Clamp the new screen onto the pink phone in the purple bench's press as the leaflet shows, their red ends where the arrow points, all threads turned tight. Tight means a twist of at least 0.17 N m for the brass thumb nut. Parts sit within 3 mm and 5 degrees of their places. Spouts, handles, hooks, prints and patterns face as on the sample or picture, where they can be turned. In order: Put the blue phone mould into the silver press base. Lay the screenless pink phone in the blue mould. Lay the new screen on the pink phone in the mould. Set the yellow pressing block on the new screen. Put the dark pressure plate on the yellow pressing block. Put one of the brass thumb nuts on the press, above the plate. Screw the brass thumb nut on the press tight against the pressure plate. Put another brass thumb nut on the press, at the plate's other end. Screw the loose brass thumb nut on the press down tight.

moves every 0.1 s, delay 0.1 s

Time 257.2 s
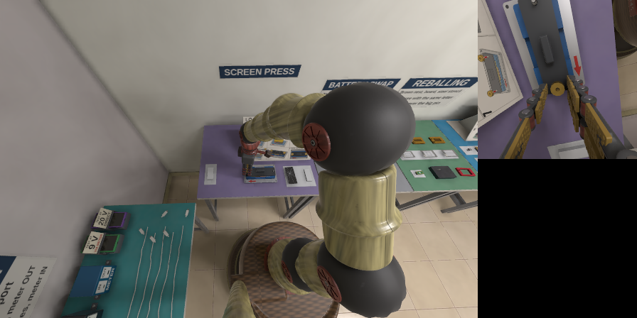C558 R514685350500600500493500400033e538539282

R501499500500442501500
R501499499499450501500
R501498499500488500500
R501498499500530500500
R501498499500553500500
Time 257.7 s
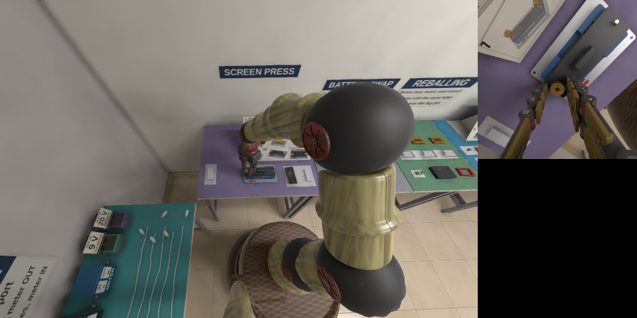C558 R514685350500600500566500425033e538539282

R501499499500558500500
R501499500500558499500
R500499499500558499500
R500498499500559500500
R501498499500559500500
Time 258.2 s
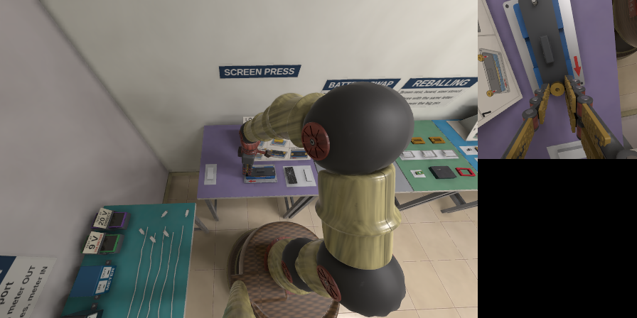C558 R514685350500600500473500404023e538539283

R501498499500558500500
R500498499500558500500
R500498499501559500500
R500498499501559500500
R500498499500558500500
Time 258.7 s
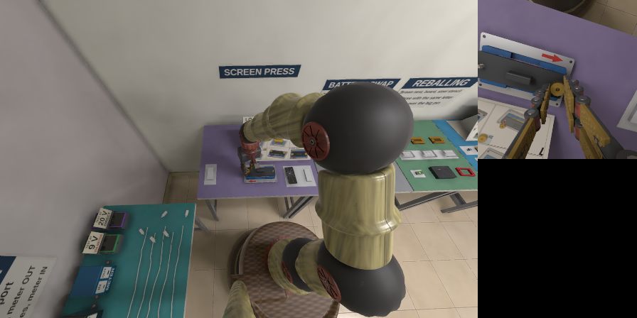C558 R514685350500600500403500475022e538539282

R500498499500558501500
R500498499500558500500
R500498499501559500500
R500498500501559500500
R500498500501558500500
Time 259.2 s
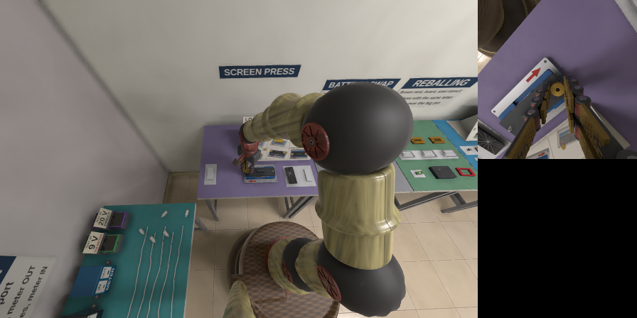C558 R514685350501600500430501571022e538539282

R501498500500558501500
R501498500501558500500
R501498500501559500500
R501498499501559500511
R501498499500559500500
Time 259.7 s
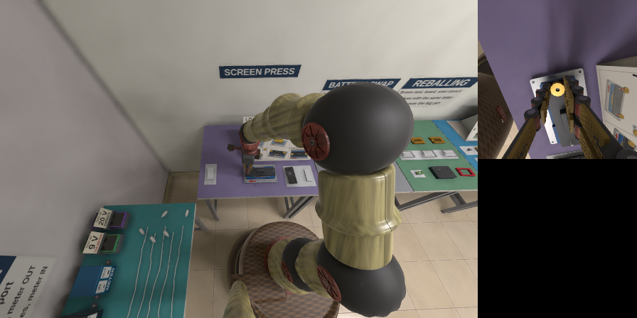C558 R514685350500600500536500593022e538539282

R501498499500554500500
R501498499500535500500
hold
hold
hold
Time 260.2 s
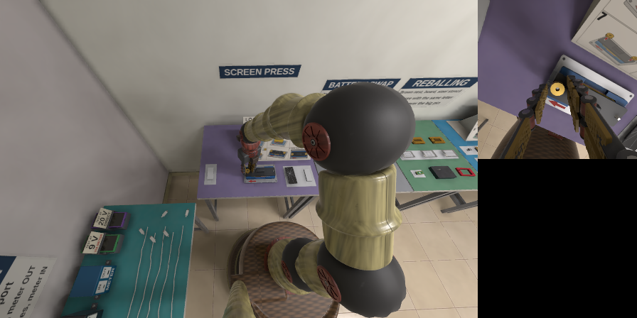C558 R514685350500600500584500554033e538539282

R501498500500500500500
hold
hold
hold
R500499499500477500500
R500499499500454500500
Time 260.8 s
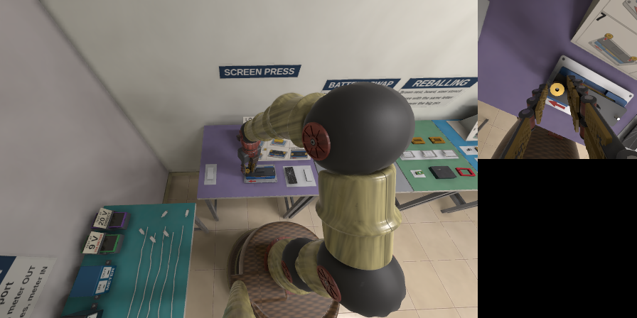C558 R514685350500600500583500556033e538539282

R501499499500443500500
R501498499500442501500
R501498499500442501500
R501498499500442500500
R501499499500442500500
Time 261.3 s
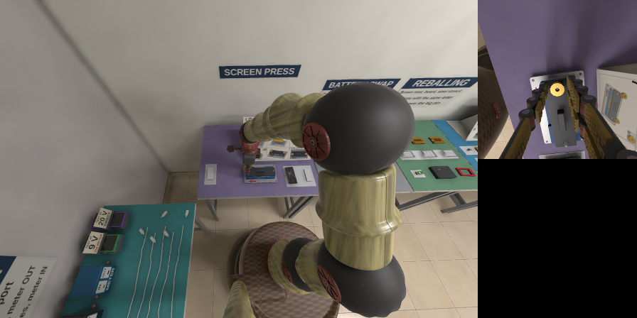C558 R514685350500600500486500599033e538539282

R501499499500442501500
R501498499500442501500
R501498500500443500500
R501498500500443500500
R501499500500442500500
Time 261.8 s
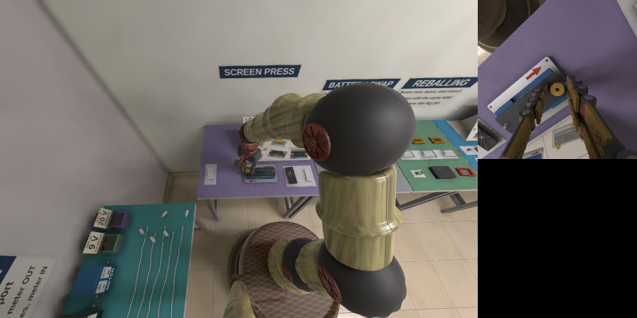C558 R514685350500600500408500539033e538539282

R501499499500442500500
R501498499500442500500
R501498499500442501500
R501498499500442501500
R501499499500442500500
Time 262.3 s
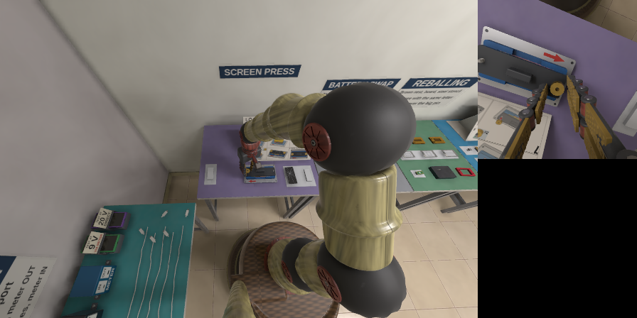C558 R514685350500600500414500449033e538539282

R500499500500442500500
R500499500500442500500
R501498499500442500500
R501498499500442500500
R501498499500443500500
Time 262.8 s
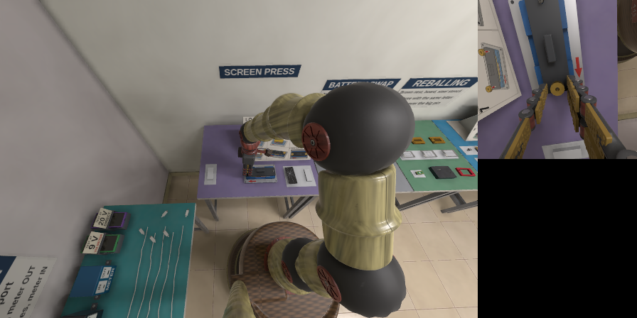C558 R514685350500600500500500400033e538539282

R501499499500443500500
R501499499500442501480
R501498499500442501500
R501498500500450500500
R501498499500488500500
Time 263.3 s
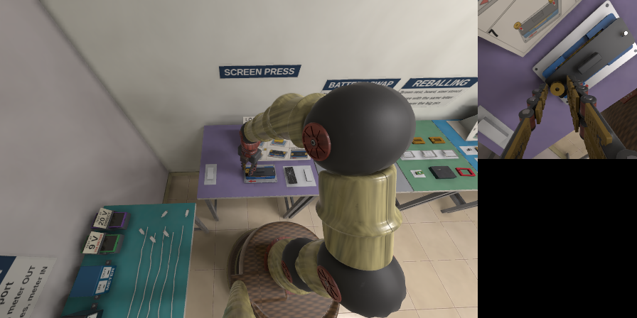C558 R514685350500600500585500448031e538539282

R500499499500530500500
R501499499500554500500
R501498499500559500500
R501498499500559500500
R501498499500558500500
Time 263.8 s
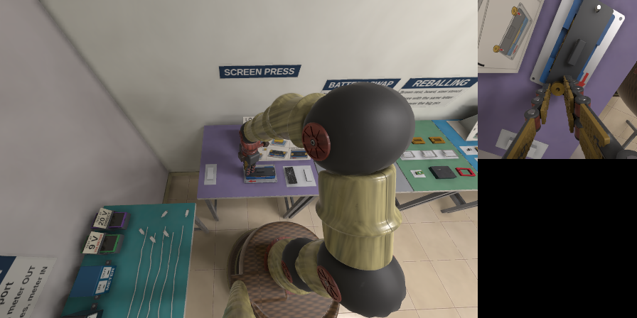C558 R514685350500600500539500408022e538539282

R501498498500558500500
R501498498500559500500
R500498498500559500500
R500498498500558500500
R500498499500558500500
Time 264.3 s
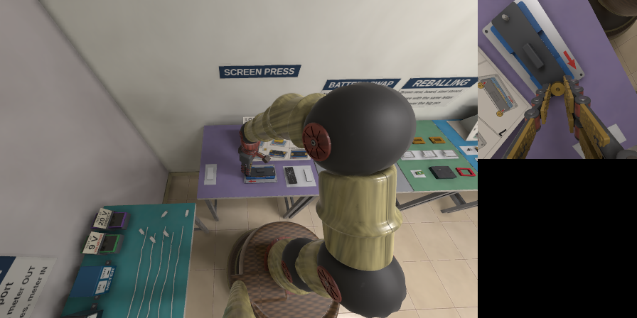C558 R514685350500600500440500420021e538539282

R500498499500559500500
R500498499500559500500
R500498499500558500500
R500498499500558500500
R500498499500559500500
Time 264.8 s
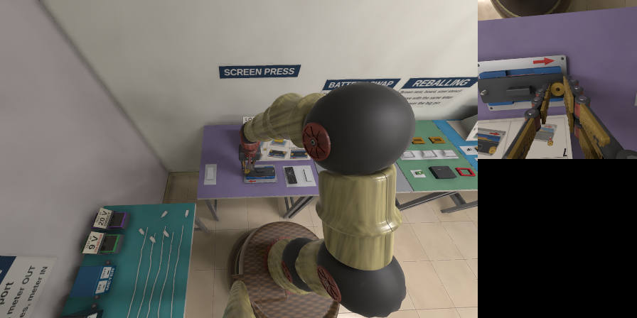C558 R514685350500600500401500511021e538539282

R500498499500559500500
R500498499500558499500
R500498500500558499500
R500498500500558500500
R500498500501559500500
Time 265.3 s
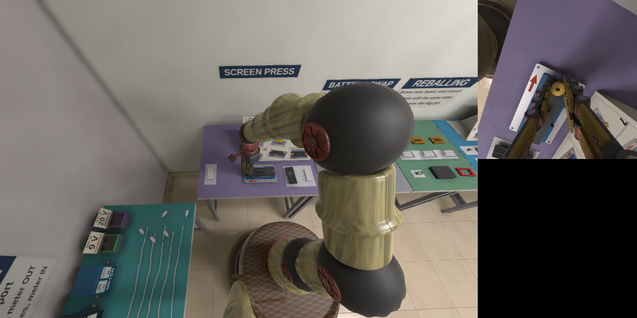C558 R514685350500600500469500595021e538539282

R500498500501555500500
R500498500501535500500
R500498500500514501500
hold
hold
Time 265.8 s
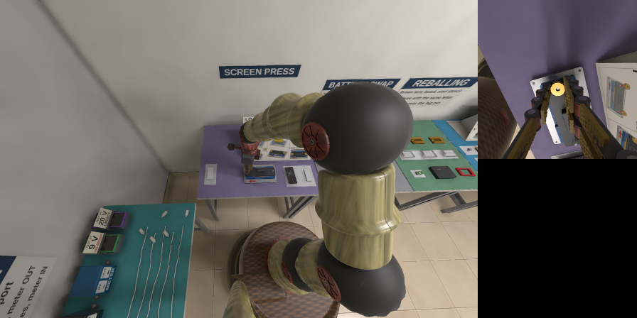C558 R514685350500600500522500598021e538539283

R501498500501517500500
R501498500501534500500
R501498500501541500500
R501498500501538500500
R501498500501534499500
